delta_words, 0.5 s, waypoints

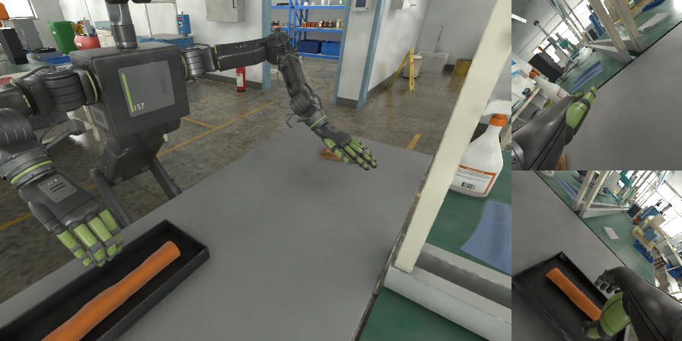R -286 358 340, 0 100 0, 90 0 -43, 68, tips 15 5 124, 21 88 125, 4 88 125, -12 89 122, -28 89 109. L 241 436 704, 16 98 -12, -76 20 62, 28, tips 56 -104 74, 26 -140 101, 4 -153 102, -18 -145 98, -40 -122 85. Base. Camera 1286, -1 53 85, 100 1 0

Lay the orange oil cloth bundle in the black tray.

done
